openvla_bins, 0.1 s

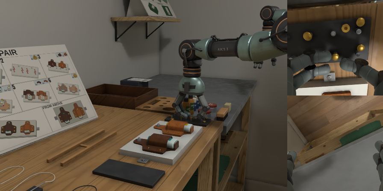R 586 -151 1432, 1 98 22, -78 14 -62, 126, tips 0 -75 146, 12 74 147, -12 74 147. L 162 79 1031, 0 98 22, 83 12 -54, 12, tips 0 16 130, 12 -14 130, -12 -14 130. Base. Camera 326, 0 -97 -22

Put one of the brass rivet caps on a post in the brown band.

128 128 128 128 128 128 255 128 128 128 128 128 128 128 128 128 128 128 128 128 128 128 24 128 128 128 128 128 128 128 128 128 128 128 128
